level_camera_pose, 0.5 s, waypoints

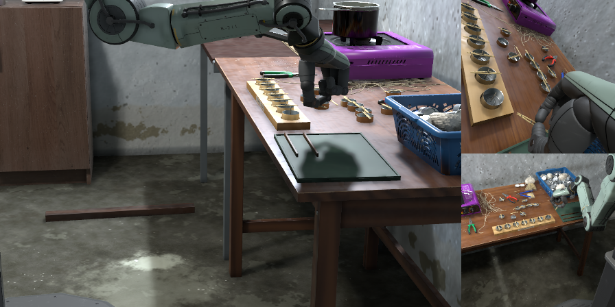R 193 416 1581, 3 100 3, 66 -4 75, 0, tips 22 46 129, 25 66 131, 8 52 86, -13 49 76. Camera 480, 0 31 95, 100 -1 0
R548604645503600503566496575000t500500500i500500500m500500500r500500500

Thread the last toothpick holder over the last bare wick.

R545604652502600504535496593001t500502499i500498499
